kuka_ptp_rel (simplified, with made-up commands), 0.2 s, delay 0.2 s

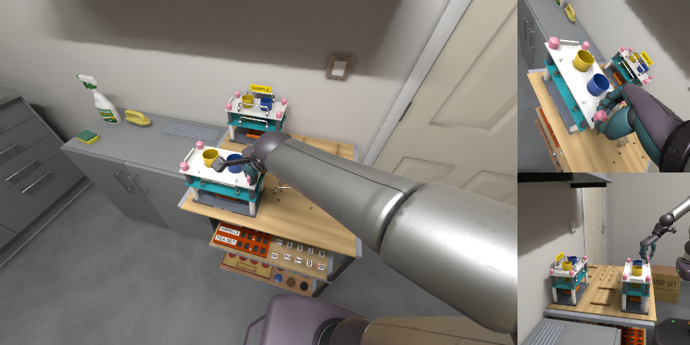R joints -27 0 17 113 -15 29 24, 384 308 1061, 3 4 -100, 85 53 4, 15, tips 15 29 124, 24 59 125, 6 58 125, -10 43 56, -22 42 51. Torso joints 633. Base. Camera 16 177 1517, 64 19 -75, 28 -96 0

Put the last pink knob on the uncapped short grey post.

PTP_REL {A1 -0.01, A2 0.05, A3 0.01, A4 0.06, A5 -0.12, A6 -0.10, A7 0.13}
GRIP(0.1)
SET_thumb({thumb_x 0.9, thumb_y 5.5, thumb_z -2.2})
SET_index({index_x 0.0, index_y -2.3, index_z -1.2})
SET_middle({middle_x -0.2, middle_y -2.3, middle_z -1.3})
